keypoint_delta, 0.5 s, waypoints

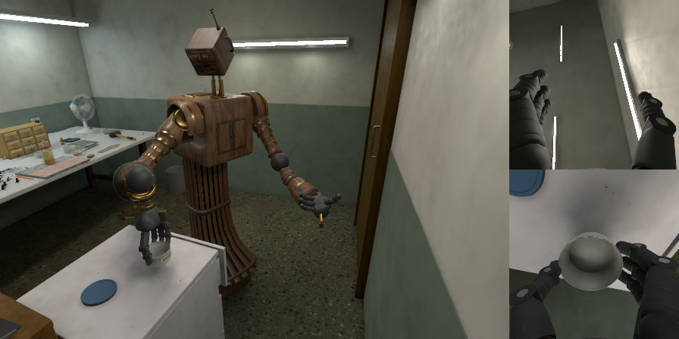R -315 553 715, 6 100 -2, 7 1 100, 79, tips 0 -53 145, 23 37 146, 0 43 146, -23 38 147. L 246 525 974, -22 -66 -71, 97 -18 -14, 125, tips 0 72 145, 23 -70 146, 0 -70 147, -23 -70 147. Camera 634, -1 38 93, 100 2 0

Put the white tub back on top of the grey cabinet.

R467533513487502518485500489t500514500i500492499m500491499r500492499 L500500500497502500505500499t500500500i500499500m500500500r500500500
